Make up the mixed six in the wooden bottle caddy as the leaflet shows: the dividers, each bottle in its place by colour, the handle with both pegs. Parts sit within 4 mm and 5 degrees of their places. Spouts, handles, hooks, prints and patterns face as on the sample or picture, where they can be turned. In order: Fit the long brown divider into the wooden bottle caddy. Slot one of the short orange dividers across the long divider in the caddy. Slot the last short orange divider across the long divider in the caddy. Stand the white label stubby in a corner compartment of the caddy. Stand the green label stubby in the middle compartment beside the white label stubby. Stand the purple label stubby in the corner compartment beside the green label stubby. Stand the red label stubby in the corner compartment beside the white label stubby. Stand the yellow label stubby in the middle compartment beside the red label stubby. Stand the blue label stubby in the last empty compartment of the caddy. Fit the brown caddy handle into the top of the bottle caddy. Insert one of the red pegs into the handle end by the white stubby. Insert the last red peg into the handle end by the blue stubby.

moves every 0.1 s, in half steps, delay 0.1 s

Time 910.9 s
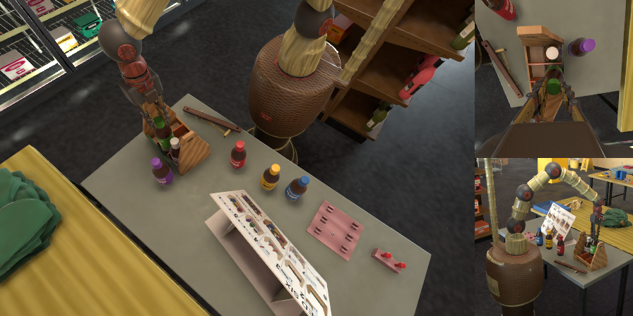C564 R443650356501600501429501430029e517518401

R503550503
R502536500502502500517
R504514501
R504502501500500500500
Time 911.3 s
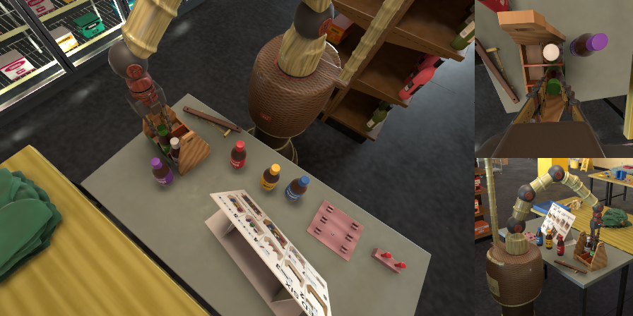C564 R443660356501600502429502430029e512523398

hold
hold
hold
R504498501
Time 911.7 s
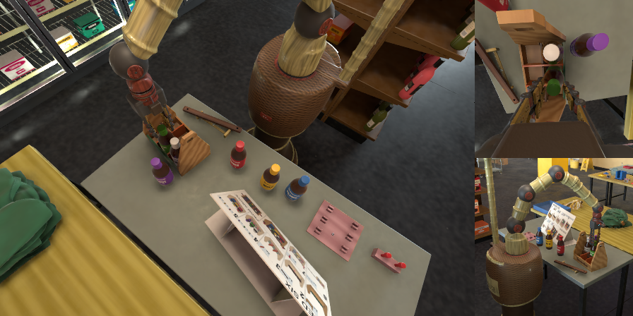C564 R443661356501600501429502430046e512524398

hold
hold
hold
R502480500
R502460498500498500500
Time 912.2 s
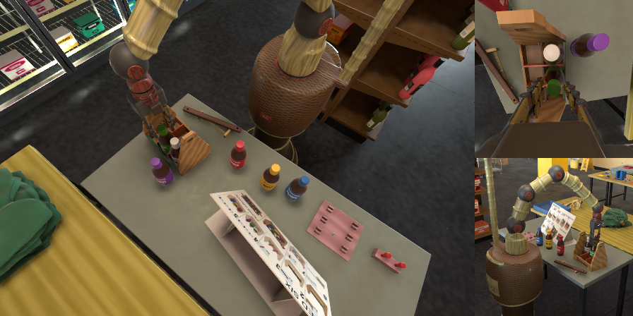C564 R443661356501600501429502430046e512524398

R502434490500490502500
R503424476500480502500
R502428447500470500500
R501446422500466500500
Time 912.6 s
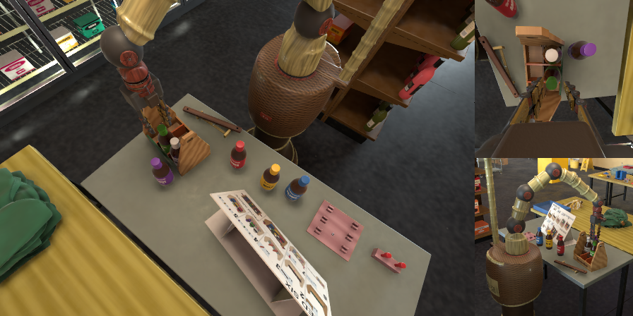C564 R443648353500600501435501424046e516520399

R503480406500466500500
R502504400500466500500
R504524411500468500500
R501530424498472502500
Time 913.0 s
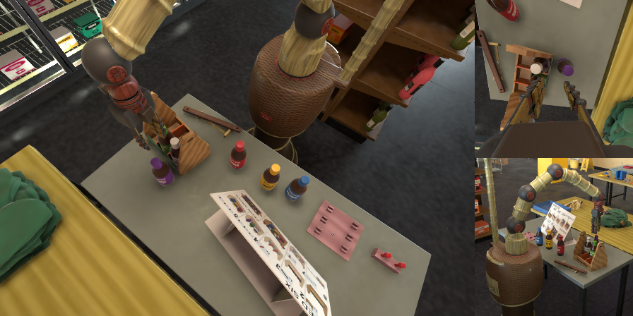C564 R443645337500600502453502412046e515523391

R503532451498480502500
R504526474498488500500
R502514492
hold
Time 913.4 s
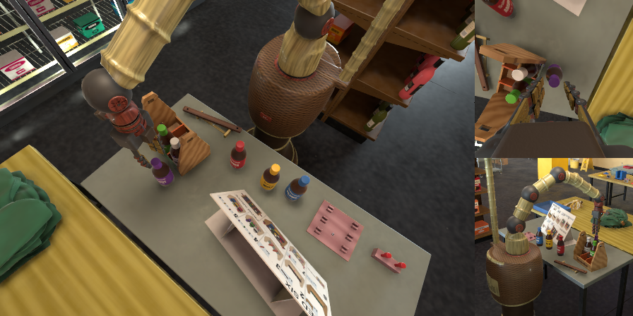C564 R443652325500600502467502406046e513529384

hold
hold
hold
R499510504
R499524506
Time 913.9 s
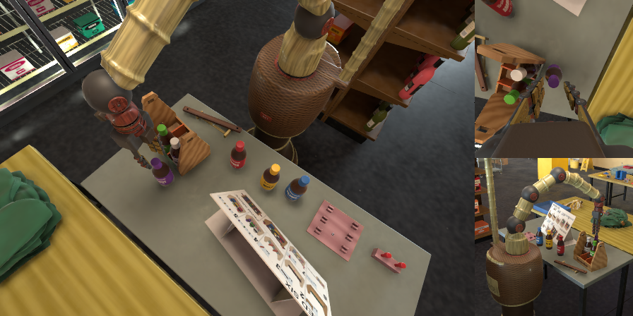C564 R442652325500600501467501406046e512530383

R499538506
R500538502
R502532502
R502522502500500502460
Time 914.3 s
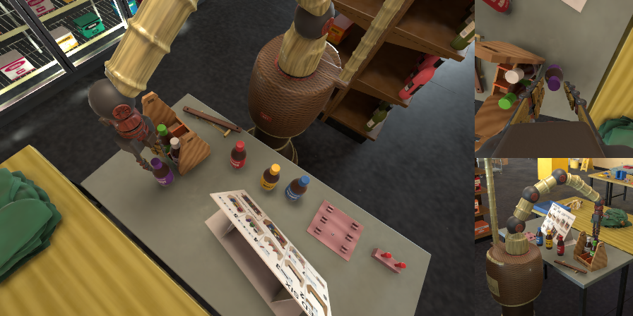C564 R442659325500600501467501406046e510533382

R503512503500500502460
R502504500500500500460
R502498500500500500500
hold
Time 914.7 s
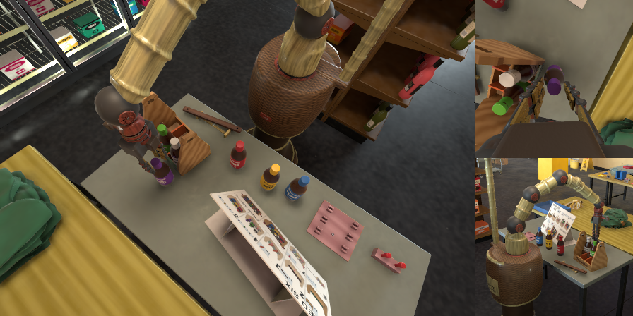C564 R442663325500600501467501406046e509534381

R502496502500500500460
hold
hold
hold
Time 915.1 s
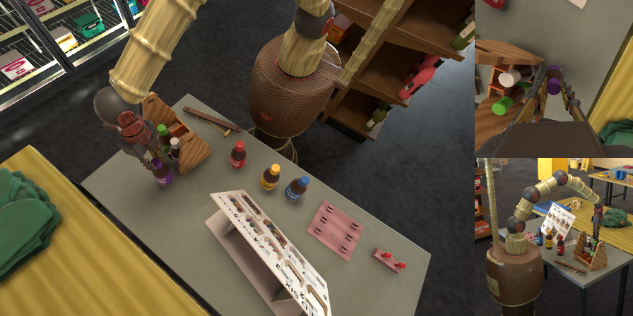C564 R442663325500600501467501406029e509534381

hold
hold
hold
hold
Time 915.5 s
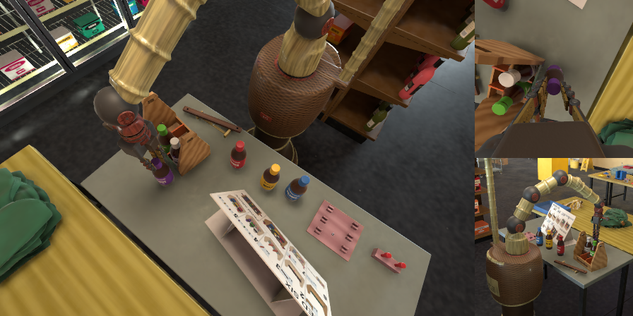C564 R442663325500600501467501406029e509534381

hold
R503496505
hold
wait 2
R502480502500500500500
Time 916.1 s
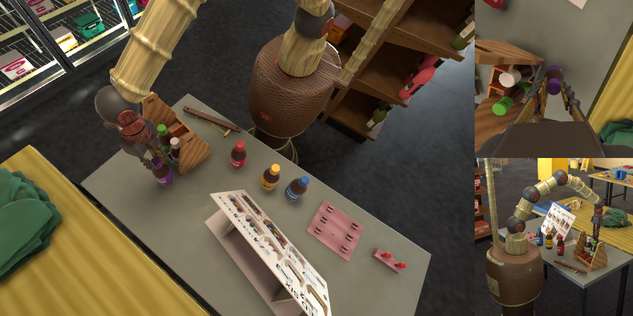C564 R442663325500600501467501406029e509534382

R497460503500502500500
R480432508500508502500
R460416515500514502500
R444408528498520502500
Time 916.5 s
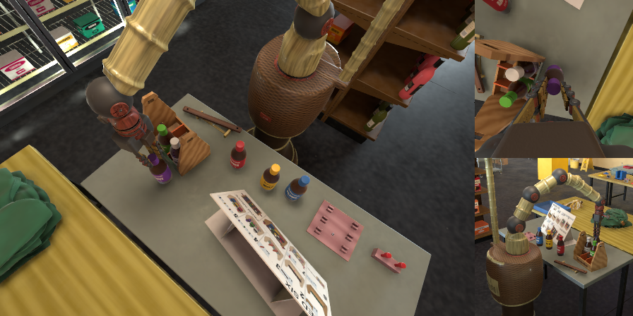C564 R440655327500600502464501407029e510532383

R436412539498522500500
R440422556500522502500
R449432568500522502500
R463442582500522502500
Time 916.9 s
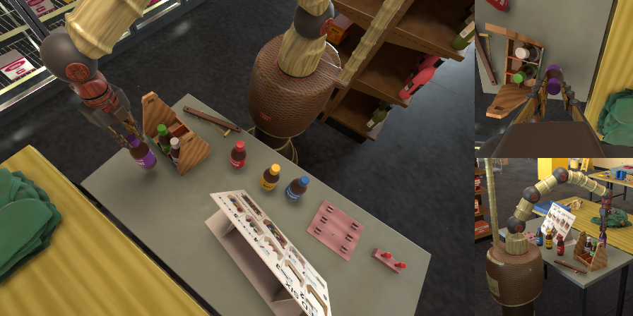C564 R427641336500600501450501413029e508528389

R477450593500522500500
R500472600502522500500
R518492599500522500500
R535510588500520500500
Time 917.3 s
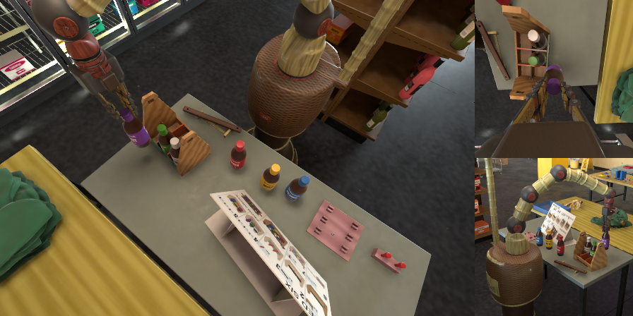C564 R424634354500600501437500422029e509522399

R541522573502518498500
R534526549502512498500
R520522527502506498500
R508510510
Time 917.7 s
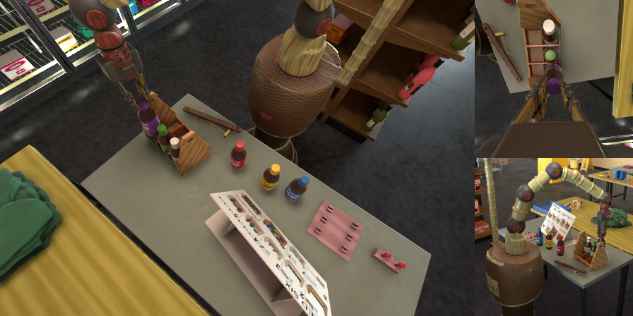C564 R430639367500600501430501429029e513518407

R503498503500502500500
hold
hold
hold
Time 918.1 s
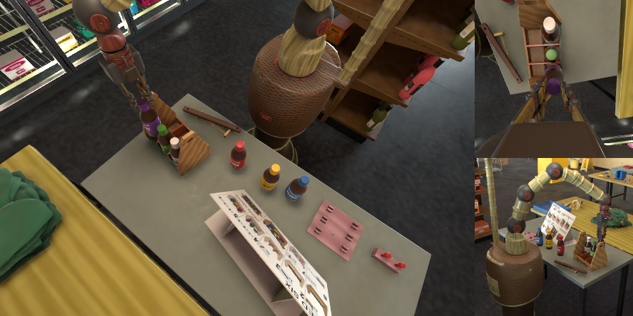C564 R431641368500600501428501430029e513518407

hold
hold
R504492499
R504492499
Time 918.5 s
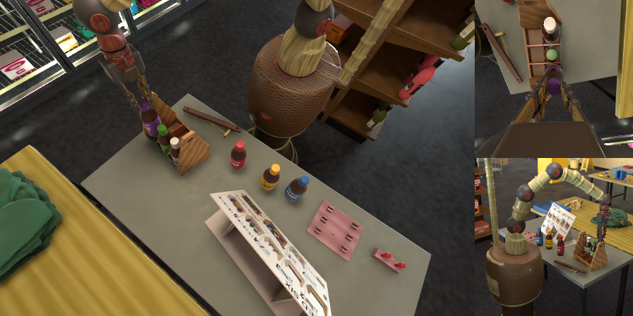C564 R431641368500600501428501430029e513518407

R504492499
hold
hold
R503506505
R504520509
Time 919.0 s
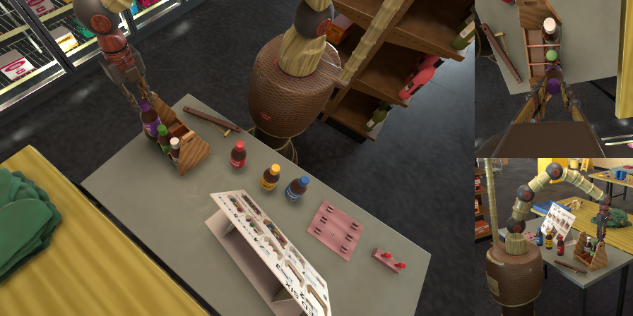C564 R431641368500600501429501430029e513518407

R504534509
R503538503
R504550501
R504558499
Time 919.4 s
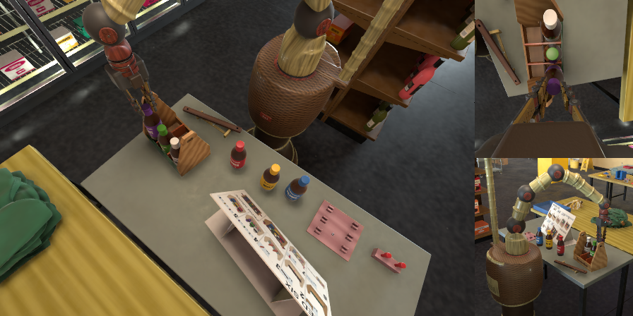C564 R431650369500600501429500430029e511520406

R504548501
R502532500502500500517
R504514501
R506502501
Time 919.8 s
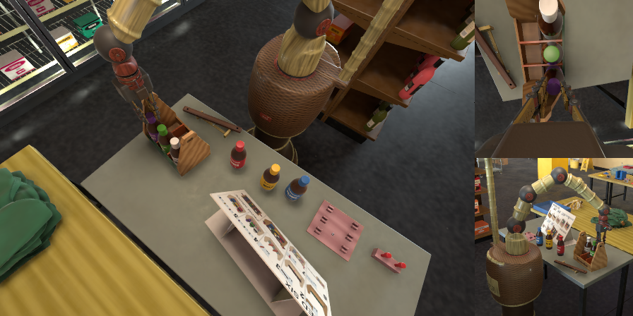C564 R431660369500600501429501430029e507525404

hold
hold
R502500500
Re489500495
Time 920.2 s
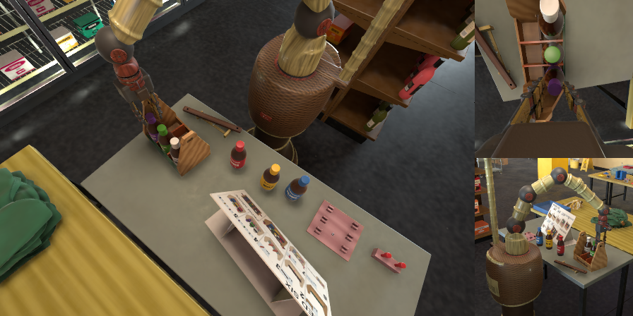C564 R431660369500600502429501430046e506526404

hold
hold
hold
R504476501
R509454498
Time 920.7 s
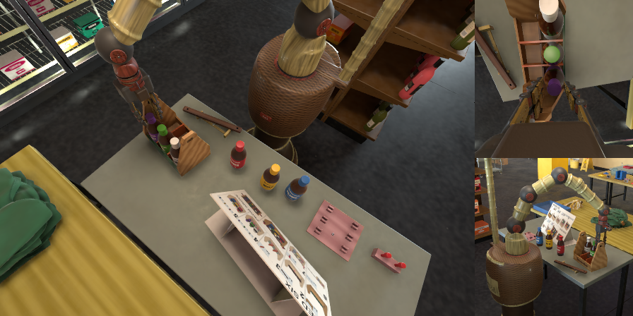C564 R431661369500600502429501430046e506525403

R529432490500498500500
R557426482500496500500
R580426475500496500500
R593432470500496500500
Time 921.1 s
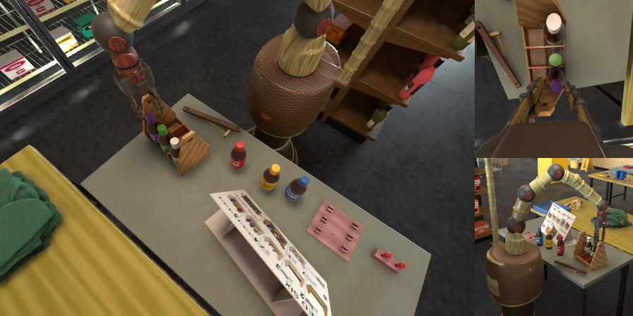C564 R436650367500600502429501429046e513519405

R602442468500496498500
R604452468500496498500
R610464470500494498500
R613474473
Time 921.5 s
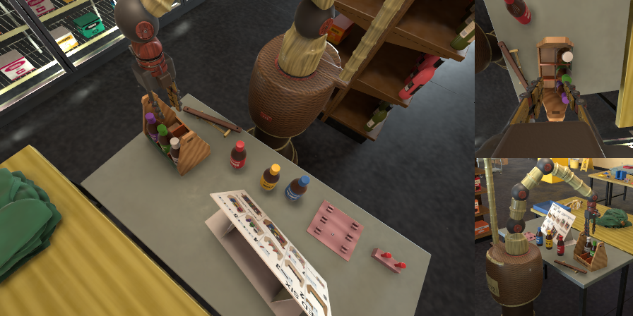C564 R455638361499600502431501427046e529510407

R617484471498496498500
R617494471498496498500
R615504471498494498500
R611516470500494498500
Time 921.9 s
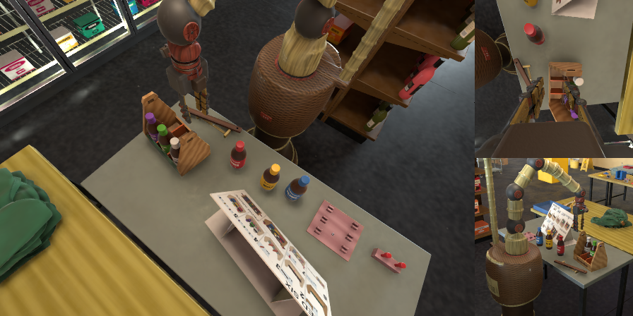C564 R478635354499600501434500425046e543504410

R609530472500494498500
R605544473
R596554477498496498500
R581558479498496498500
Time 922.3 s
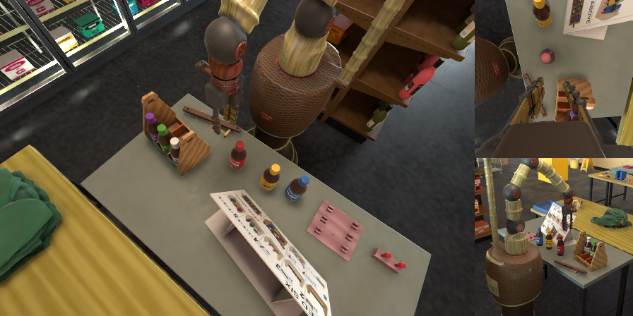C564 R499640348499600502437500423046e551503409

R556550488
R532540495
R513522499498500498500
hold
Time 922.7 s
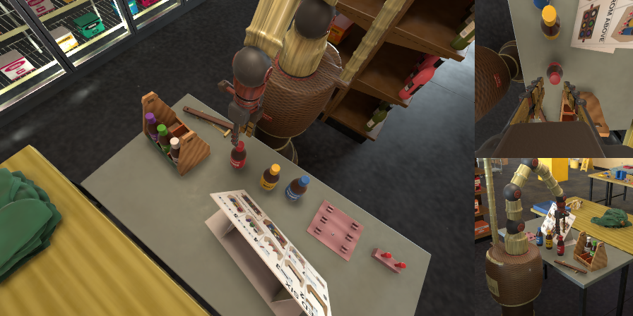C564 R512651344499600502438501422046e552506404

hold
hold
hold
R499498504
R497498505
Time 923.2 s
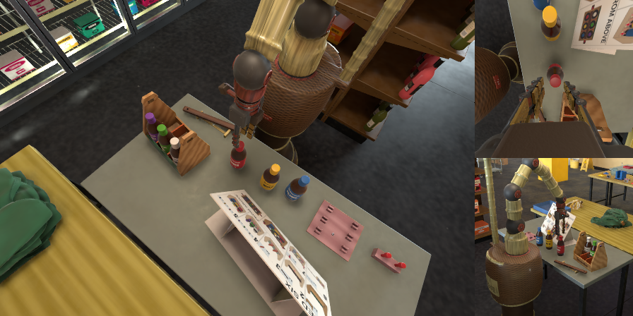C564 R512652344500600501438501422046e551506404

hold
hold
hold
R498510500
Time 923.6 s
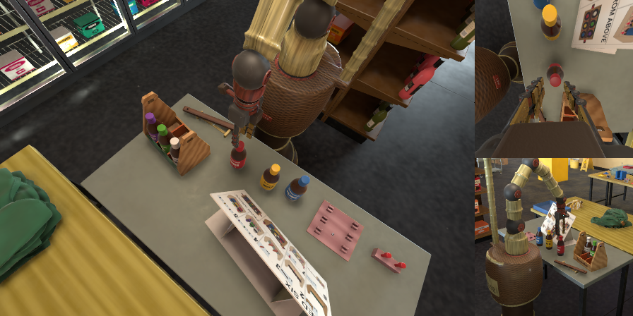C564 R512652344500600501438501422046e551506404

R497524497
R498536498
R498538498
R500534502
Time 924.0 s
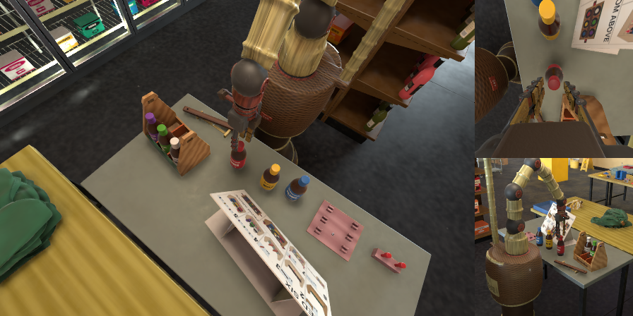C564 R512658343500600501438501422046e549508400

R499526504500500500460
R501512504500500500460
R499504504498500500460
hold
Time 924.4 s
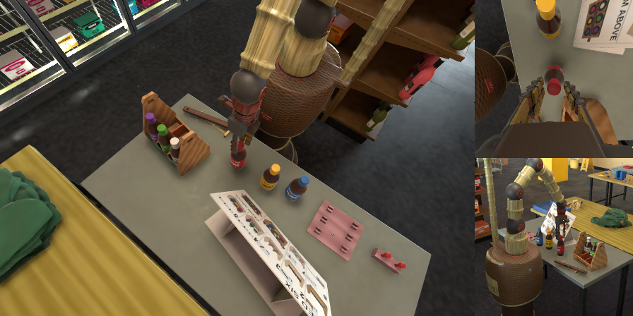C564 R512663343500600502438502422046e547511397

hold
R500496502500500500460
hold
hold
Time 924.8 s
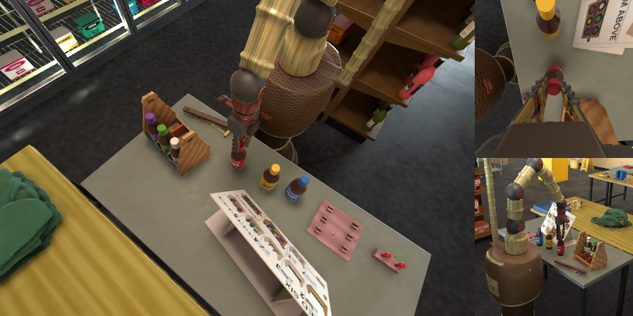C564 R511663343500600501438501422029e547511397

hold
hold
hold
R499476506
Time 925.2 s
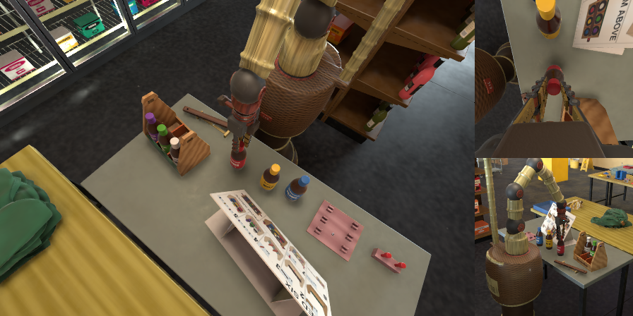C564 R511663343500600501438501421029e547511397

R495456511
R478432534500502500500
R461422561500504500500
R449422581498506502500
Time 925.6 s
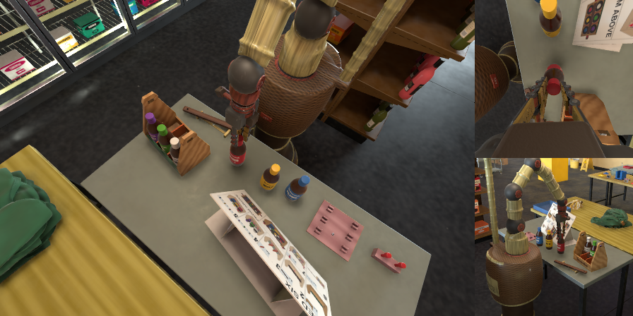C564 R509655347501600502437502422029e549508402

R442428585500506502500
R437438586500506500500
R428442580502506500500
R415446569502506502500
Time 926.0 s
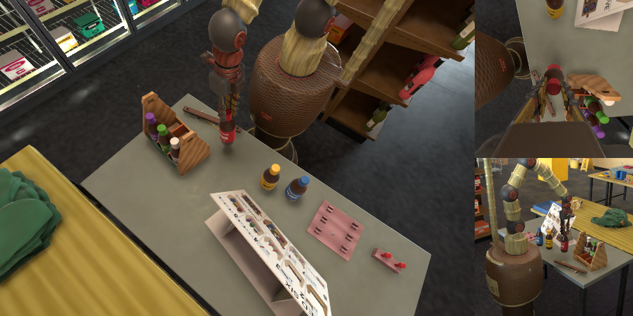C564 R498642364501600500434501425029e553502416

R402448551502506502500
R396462515500506502500
R400478479500506502500
R419500442
